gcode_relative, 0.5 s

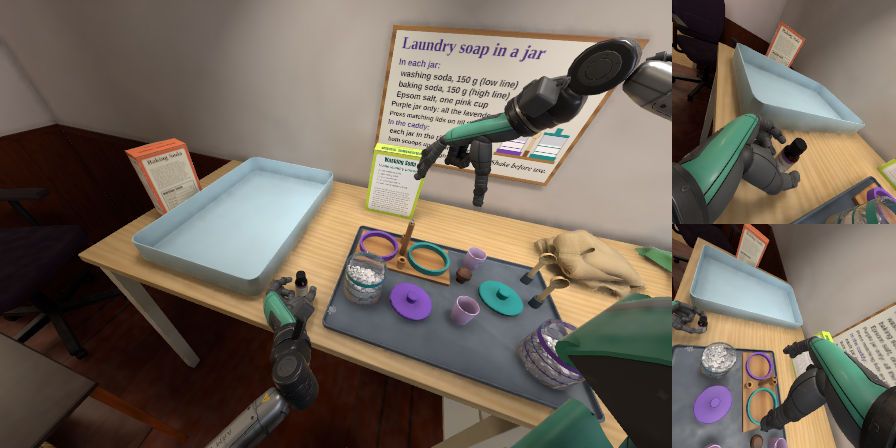R 397 -388 294, 0 1 -100, 97 26 0, 96, tips 15 -12 123, 23 105 125, 6 106 125, -10 40 66, -21 39 59. L 466 -115 39, 63 -68 -39, -73 -68 1, 31, tips 15 -15 124, 15 -78 125, 6 -44 75, -10 -40 66, -22 -39 60. Base. Head -24 33. Camera 137 -36 504, 69 -34 -64, -40 -91 5

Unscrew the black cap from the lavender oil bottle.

T2 G91 G1 X6.0 Y-6.6 Z-1.3 A0.0 B0.0 C0.0 S22.6
T2 M100 (thumb) 0.1 -5.6 0.0
T2 M100 (index) 0.0 6.4 0.0
